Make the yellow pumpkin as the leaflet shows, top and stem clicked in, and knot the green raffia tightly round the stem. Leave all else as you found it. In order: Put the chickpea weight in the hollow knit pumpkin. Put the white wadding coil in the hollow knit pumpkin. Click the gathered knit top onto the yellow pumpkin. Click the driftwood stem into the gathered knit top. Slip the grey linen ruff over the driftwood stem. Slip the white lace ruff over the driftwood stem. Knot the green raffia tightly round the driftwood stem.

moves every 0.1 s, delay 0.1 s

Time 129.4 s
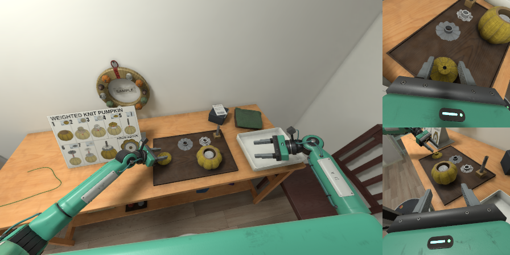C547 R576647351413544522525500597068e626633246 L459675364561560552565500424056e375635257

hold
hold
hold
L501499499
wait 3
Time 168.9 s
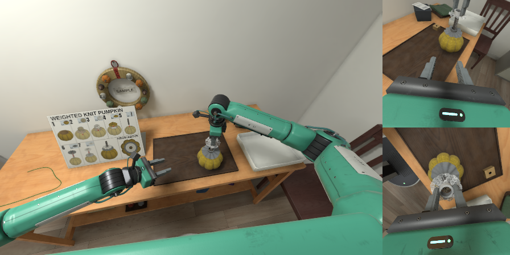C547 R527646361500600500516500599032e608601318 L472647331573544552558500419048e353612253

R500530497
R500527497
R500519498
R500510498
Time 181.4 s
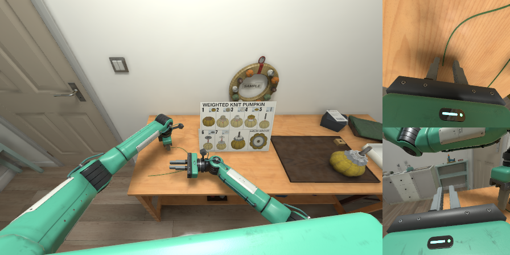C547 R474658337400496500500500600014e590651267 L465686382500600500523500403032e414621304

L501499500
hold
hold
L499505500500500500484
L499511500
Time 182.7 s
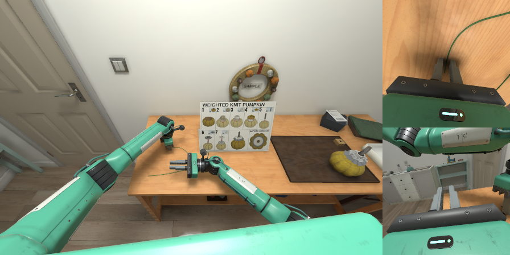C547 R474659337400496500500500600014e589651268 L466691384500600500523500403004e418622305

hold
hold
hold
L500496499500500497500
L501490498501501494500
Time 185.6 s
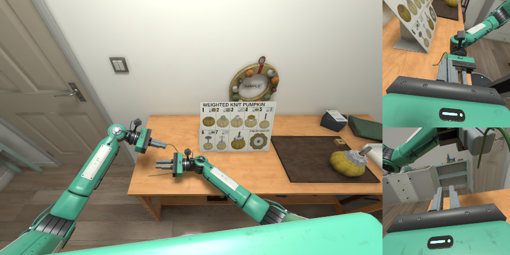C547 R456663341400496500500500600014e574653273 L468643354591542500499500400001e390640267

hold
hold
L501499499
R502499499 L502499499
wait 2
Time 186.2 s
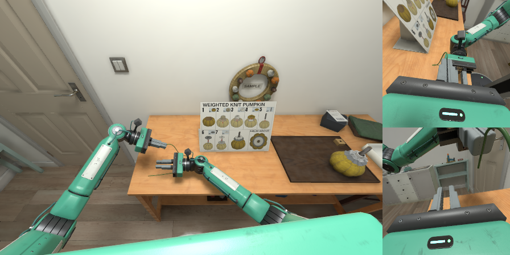C547 R457663341400496500500500600014e575653273 L469643354591542500499500400001e390640267

hold
L501500491
L501502481
L501505467
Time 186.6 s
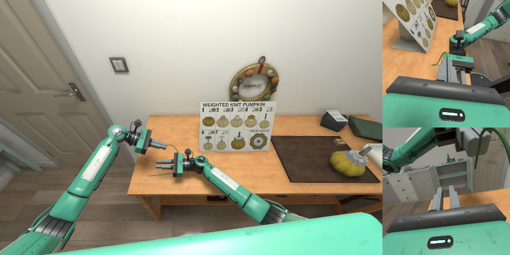C547 R457663340400496500500500600014e575653273 L469644350591542499499500400001e389640264

L500508456
L501515450e491509455
L501524452
L502535463
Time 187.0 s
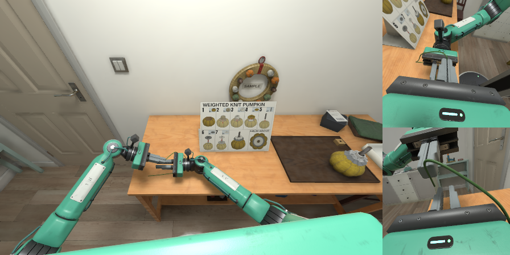C547 R457663341400496500500500600014e575653273 L469651331590543500500500400001e384644246

L501544476
L500551491
L500551505e517509500
L499541523
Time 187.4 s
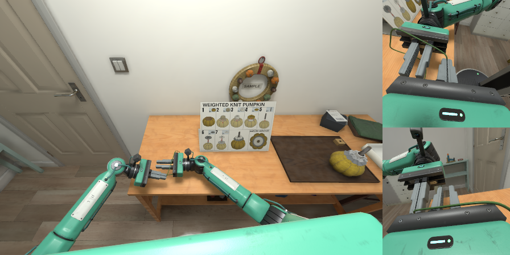C547 R457663341400497500500500600014e575653274 L469672327591542500500500400001e388647239

L497527539500500500500
L496509550
L498493550
L500475543
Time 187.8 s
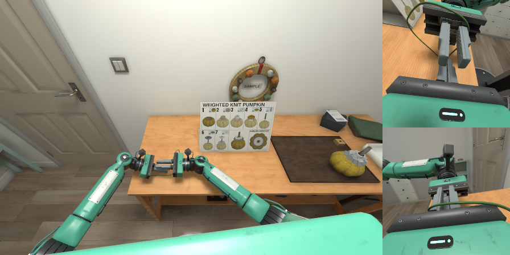C547 R457663341400497500500500600014e575653273 L467678343591541499499500400001e393647251

L502461531
L503452515e497492518
L503452503e494494509
L502462498e494495505
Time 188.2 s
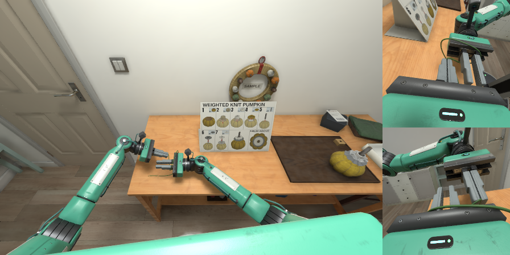C547 R457663340400496500500500600014e575653273 L468659354591542499499500400001e393643264

L502475498e497496504
L501488499
L501495499
hold
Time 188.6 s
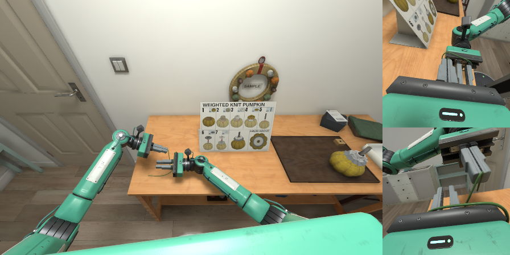C547 R457663341400497500500500600015e575653273 L469653354591542500499500400001e392642265

hold
hold
R500502498500500497514 L498501499
R498506497500501494500 L496504498500500501500
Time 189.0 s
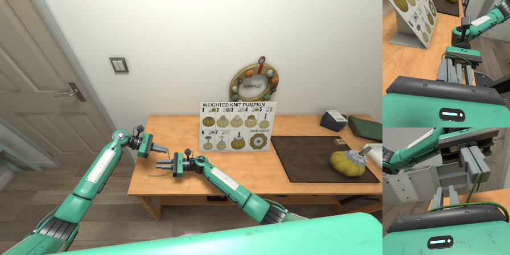C547 R457663340400498500500500600016e575652274 L468653354591542499499500400001e392642265

R495512496500501490500 L493508496
R493517494500500485500 L490512494500500501500
R493519494500500482500 L487514493500500501500
R494521493500501481500 L486515493500500502500
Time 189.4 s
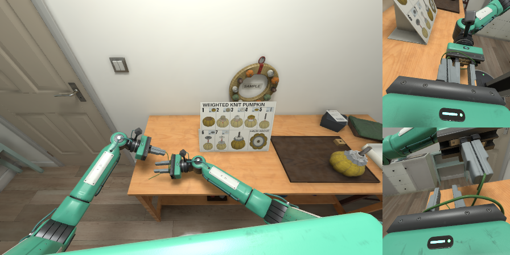C547 R454670339402518501501501600028e580648281 L464658352590543500499500400001e390642262

R494521493500501481500 L486516493
R494520493500500481500 L486516493500500501500
R494519493500500482500 L487516493500500501500
R495518494500501483500 L488515494
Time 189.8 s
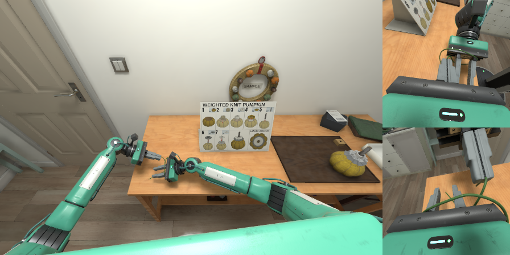C547 R451679336410544502502500600028e582641294 L458665349589545500500500400001e387642258

R497513495500501487500 L491511495500500502500
R498508497500500492500 L495506496
R500503498500500496500 L499502498
hold
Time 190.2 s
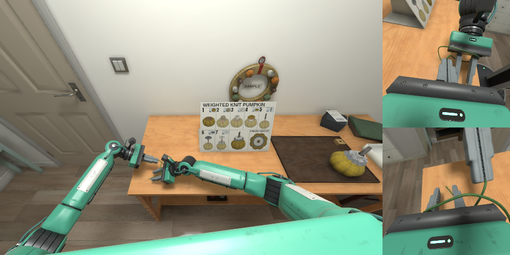C547 R450684335417556503503500600028e579639297 L455669348588547500500500400001e386642257

hold
hold
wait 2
R497504501500500497500 L496503501
R494508503500500495500 L492507502500500499500
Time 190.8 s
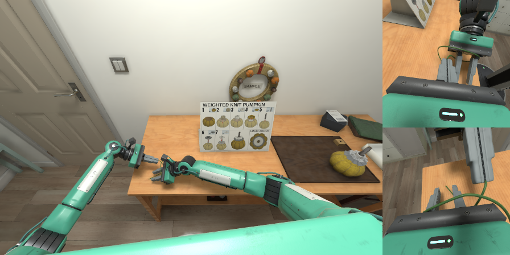C547 R450684335418556503503500600028e578639298 L455669348588547500500500400001e386642257

R494510503500500495500 L491510502500500498500
R496510501500499496500 L494510502500500498500
R499507499501496492500 L493506501500500498500
R500503499501493487500 L491502500
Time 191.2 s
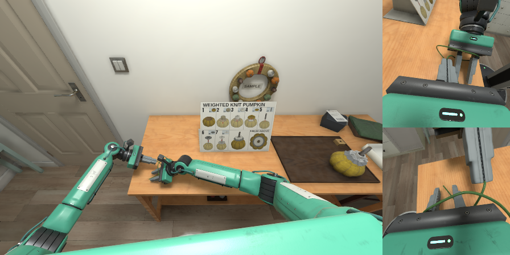C547 R447689336422563501502500600028e573638300 L452674350590544499500500400001e387642258

R499501500501492485500 L489500499500500499500
R500501499501492485500 L488500499500500498500
R500501499502491485500 L489501498500500498500e501501499
R501500499502491484500 L490501497500500498500
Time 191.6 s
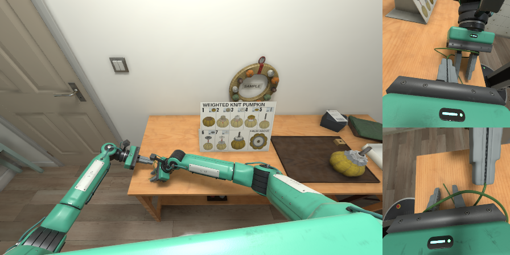C547 R447689336438578494490500600028e566632309 L446674350591542499500500400001e386641257

R500500499502492485500 L490501496500500498500
R501500500503492485500 L489502496
R501501499504491485500 L490502496500500498500
R500500499504491485500 L491502496500500498500
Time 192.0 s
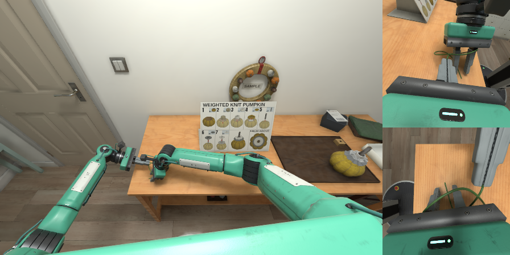C547 R447690337458590491478500598028e556625316 L442675349592539499500500400001e385641256

R500501499504492485500 L491504495500500498500
R501501499505492486500 L492504494
R501501499506491486500 L492504493500500499500
R501500500506491486500 L492504493500500498500
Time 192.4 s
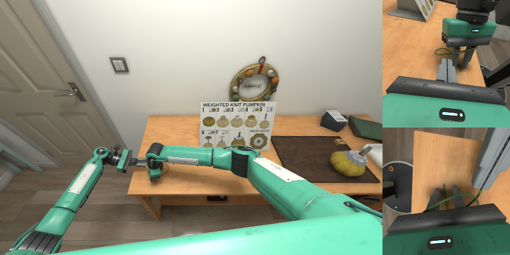C547 R447691336479598493466500594028e545619319 L438677347593537500500500400001e384641254

R501500499506492486500 L492504493500500498500
R501500500506492487500 L494504494501500498500
R501500499504495492500 L497502496
L500500498500500500500
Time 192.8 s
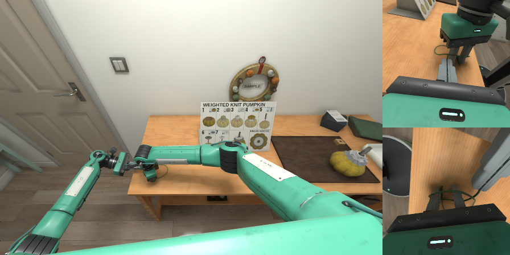C547 R446691336500600499455500589028e535615320 L434679345594534500500500400001e384641253

hold
L502499499
hold
hold
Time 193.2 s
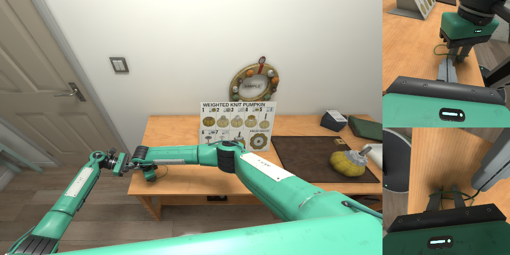C547 R446692336500600500455500589028e535615320 L434679344594534500500500400001e383641253

R501500499
R501502499
hold
hold
hold
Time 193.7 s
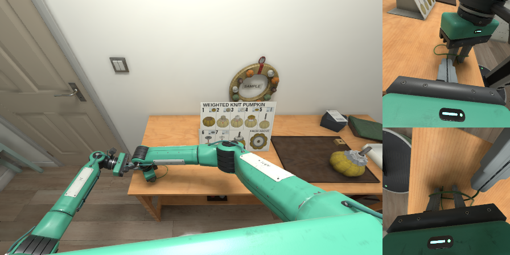C547 R446692337500600500455500589028e535615320 L434679345594534500500500400001e383641253

R501502499500500500490
R501502499500500500490
R502502499500500500490
R502502499500500500482
hold
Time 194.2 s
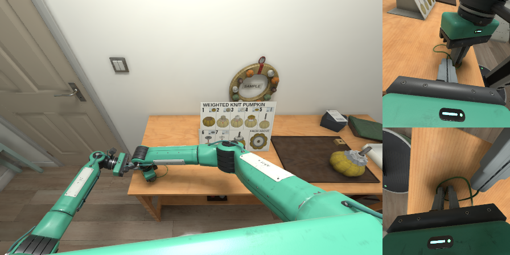C547 R446692337500600501455500589002e535615320 L434679345594534500500500400001e383641253

hold
hold
hold
hold
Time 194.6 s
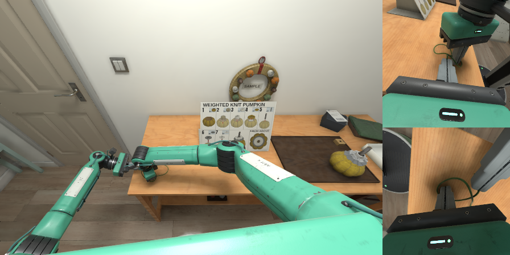C547 R446692337500600500455500589001e535615320 L434679345594534500500500400001e383641253

hold
R502499499500502500500
R503496500500505500500
R505489500500510500500
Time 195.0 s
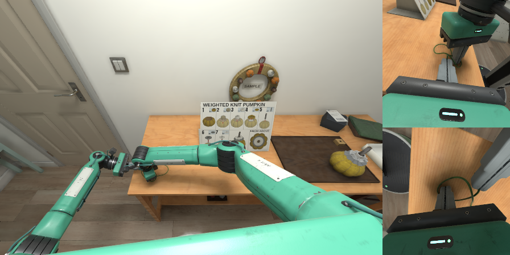C547 R447691336500600500458500591001e535615320 L434679344594534500500500400001e384641253

R507483499500514500500
R508481499500517500500
R508480499500518500500e509501501
R508479499500518500500
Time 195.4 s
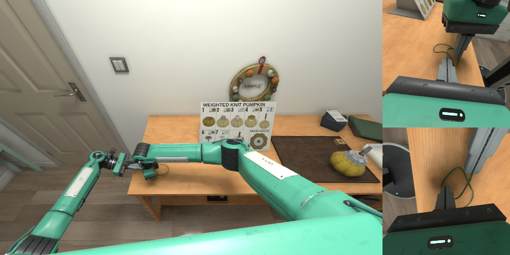C547 R449684337500600500480500598001e540615321 L434679344594534500500500400001e383641253

R508480499500518500500
R507479499500518500500
R507476500500516502500
R508467499500510508500
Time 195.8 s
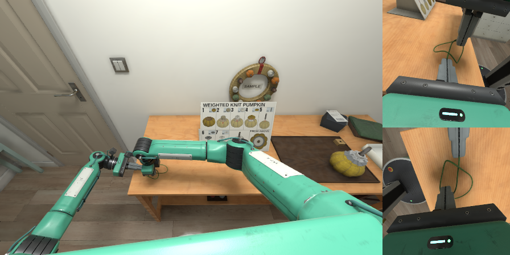C547 R452675336499600500506500600001e544614323 L434680344594534500500500400001e384641253

R508456499501503515500 L501498499
R509451499501500518500 L502493498500500502500
R509450500501500518500e537499503 L503486497500499503500
R512453500501500518500 L504475495500499506500
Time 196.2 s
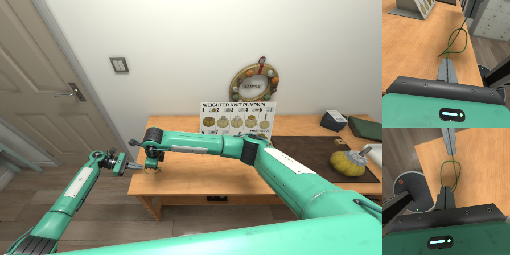C547 R455655336475597503509500600001e560613325 L434677344593536500500500400001e382641251

R519458499501500518500 L504465493500499508500
R529464499501500517500 L505458492500498510500e482489492
R538469500501499516500 L506455492499497511500e482488494
R543473500501499516500 L507453492499498511500
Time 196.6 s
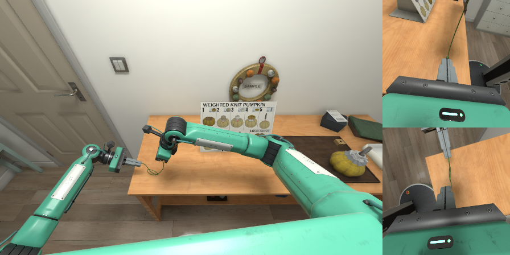C547 R467639336452588505509499600001e582614322 L436660341587549503503499400001e374636247

R544475500501500516500 L506454492500498510500
R542477500501500515500 L505454491500498510500
R538479500500500513500 L505454491499498510500
R529484500500500510500 L505456492499498510500
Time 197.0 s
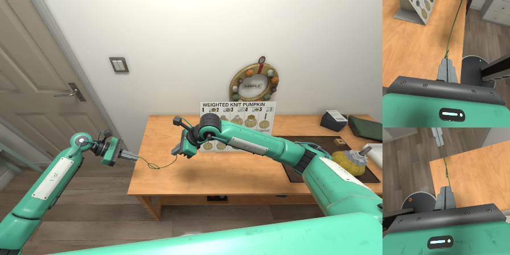C547 R484629336434575506509500600001e606613311 L438641338578562505506499400001e365628249

R519489500500500507500 L504460493500498509500e492486516
R509495500 L503471495500499507500
R502498499 L502481497500500504500
L501491498
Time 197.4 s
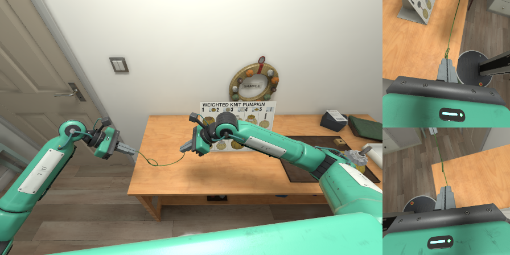C547 R489626337430571506509500600001e613612307 L439628336571571506508500400001e362623254

hold
hold
hold
hold
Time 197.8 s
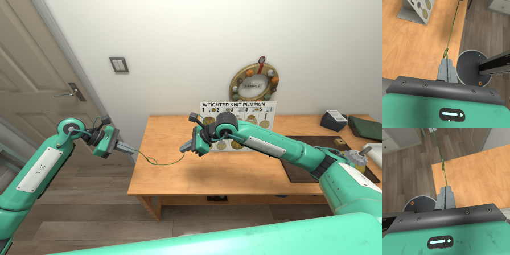C547 R489626336430571506509500600001e613612307 L439627335571570506508500400001e362623254

hold
hold
hold
hold
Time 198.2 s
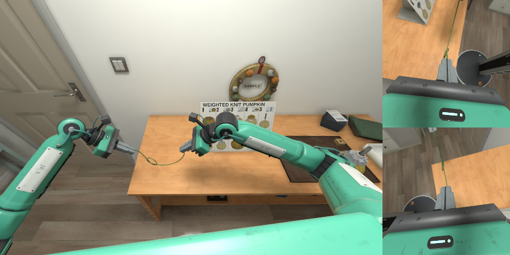C547 R489626336430571506509500600001e613612307 L439627335571570506508500400001e362623254

hold
hold
hold
hold
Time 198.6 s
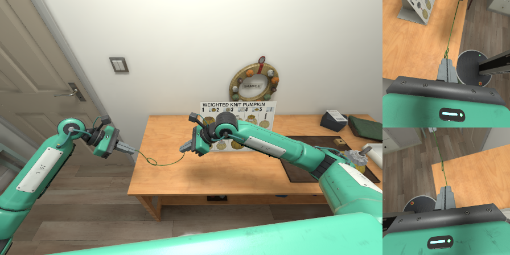C547 R489626336430571506509500600001e613612307 L439627335571570506508500400001e362623254

hold
hold
hold
hold
